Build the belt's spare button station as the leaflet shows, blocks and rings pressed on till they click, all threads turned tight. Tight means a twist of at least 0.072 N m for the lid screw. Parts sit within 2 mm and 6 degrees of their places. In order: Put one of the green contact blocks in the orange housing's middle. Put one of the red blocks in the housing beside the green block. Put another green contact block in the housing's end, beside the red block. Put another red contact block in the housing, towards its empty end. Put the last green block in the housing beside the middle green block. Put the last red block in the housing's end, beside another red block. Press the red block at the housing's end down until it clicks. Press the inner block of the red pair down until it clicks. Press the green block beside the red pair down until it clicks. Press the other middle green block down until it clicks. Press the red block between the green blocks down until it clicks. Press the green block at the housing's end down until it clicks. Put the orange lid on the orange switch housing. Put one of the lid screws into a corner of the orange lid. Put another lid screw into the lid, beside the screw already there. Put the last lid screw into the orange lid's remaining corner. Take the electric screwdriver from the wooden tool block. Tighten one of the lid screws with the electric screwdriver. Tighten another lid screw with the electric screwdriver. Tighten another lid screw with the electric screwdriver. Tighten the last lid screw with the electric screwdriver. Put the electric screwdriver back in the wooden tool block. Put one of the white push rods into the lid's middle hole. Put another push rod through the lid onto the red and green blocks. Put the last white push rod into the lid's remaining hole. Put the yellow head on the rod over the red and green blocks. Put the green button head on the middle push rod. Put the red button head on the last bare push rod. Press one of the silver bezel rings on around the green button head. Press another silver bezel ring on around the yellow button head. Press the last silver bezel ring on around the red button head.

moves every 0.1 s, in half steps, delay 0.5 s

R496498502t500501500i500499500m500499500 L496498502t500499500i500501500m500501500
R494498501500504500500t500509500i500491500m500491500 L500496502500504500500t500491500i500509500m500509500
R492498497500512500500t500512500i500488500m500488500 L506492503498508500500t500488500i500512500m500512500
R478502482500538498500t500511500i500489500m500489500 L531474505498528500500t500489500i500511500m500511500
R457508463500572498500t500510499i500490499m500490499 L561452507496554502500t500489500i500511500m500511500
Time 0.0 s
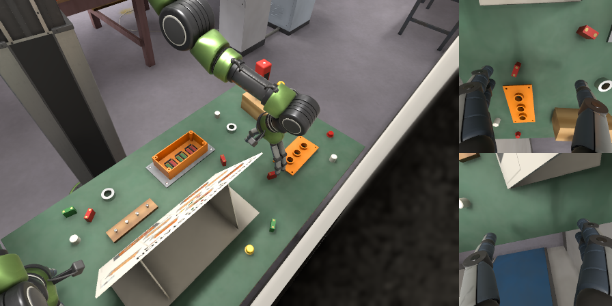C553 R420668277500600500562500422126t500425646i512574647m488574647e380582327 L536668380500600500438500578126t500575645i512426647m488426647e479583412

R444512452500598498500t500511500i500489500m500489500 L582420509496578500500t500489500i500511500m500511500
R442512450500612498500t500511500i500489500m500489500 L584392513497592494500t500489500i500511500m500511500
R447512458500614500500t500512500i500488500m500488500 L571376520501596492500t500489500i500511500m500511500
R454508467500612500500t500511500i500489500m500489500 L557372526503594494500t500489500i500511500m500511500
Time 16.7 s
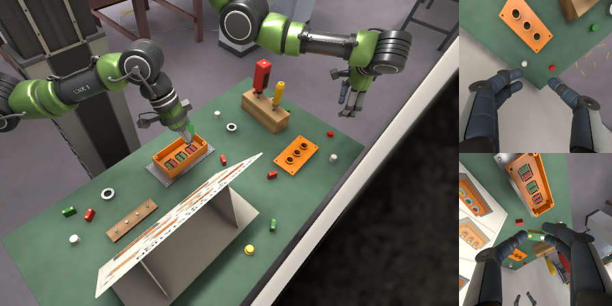C553 R473646380503596528442479579024t500479645i512518646m488521646e379609365 L594637403500600500508500600040t500529645i512472646m488472646e513582420

R494552505493490505500
R498530496
hold
hold
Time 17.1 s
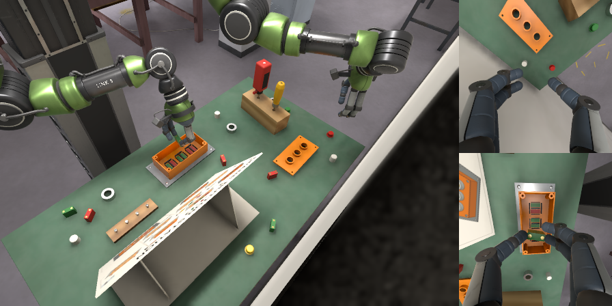C553 R468663386481598489416490554024t500479645i512518646m488521646e386609368 L594637403500600500508500600040t500529645i512472646m488472646e513582420

hold
hold
hold
hold
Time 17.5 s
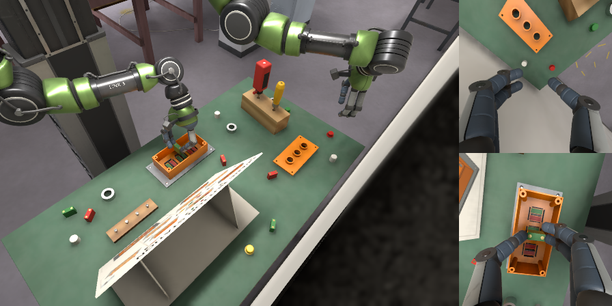C553 R468672387478595480412490547024t500479645i512518646m488521646e387608369 L594637403500600500508500600040t500529645i512472646m488472646e513582420

R496498500
hold
hold
hold
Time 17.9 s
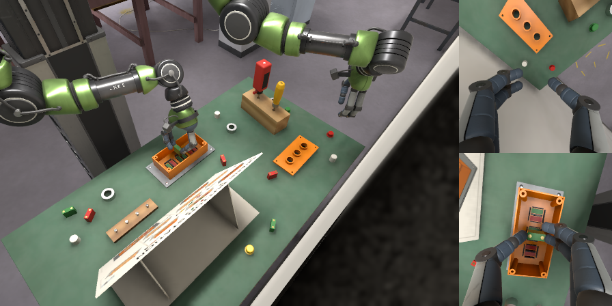C553 R468672387478596480412490547024t500479645i512518646m488521646e387608369 L594637404500600500508500600040t500529645i512472646m488472646e513582420

hold
R498500498
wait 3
R496510500
R496520500
R496528500
R496528498
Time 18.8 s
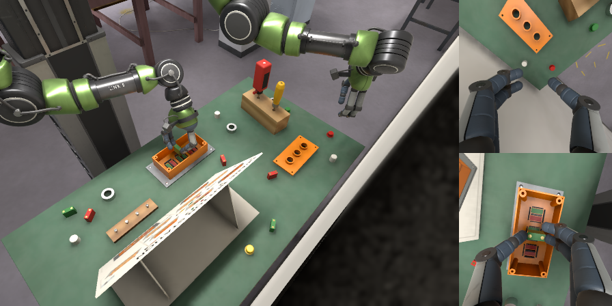C553 R468672387478596480412490547024t500479645i512518646m488521646e387608369 L594637403500600500508500600040t500529645i512472646m488472646e513582420

R496526498
R498522500
R498514500
hold
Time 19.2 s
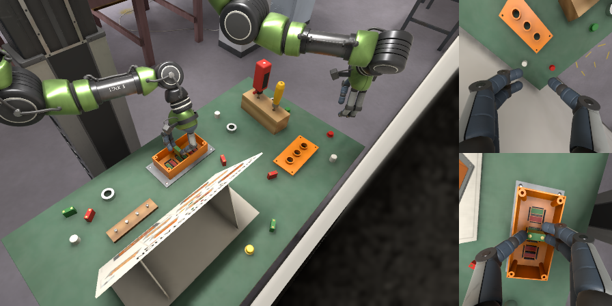C553 R467675387478596480412490547024t500479645i512518646m488521646e387608369 L594637403500600500508500600040t500529645i512472646m488472646e513582420

hold
hold
Rt500501500m500498500
Rt500501500m500501500
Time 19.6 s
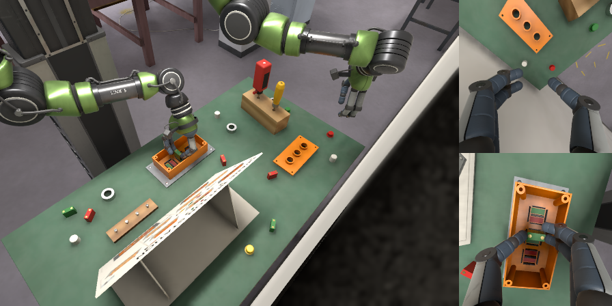C553 R467679387478596480412490547024t500479645i512518646m488521646e387608369 L594637403500600500508500600040t500529645i512472646m488472646e513582420

Rt500498500i500502500m500502500
Rt500497500i500503500m500503500
R496502500t500495500i500505500m500505500
Rt500493500i500507500m500507500
Rt500491501i500506501m500509501
Rt500490502i500505501m500510501
Rt500489502m500512502
Rt500488502m500513502
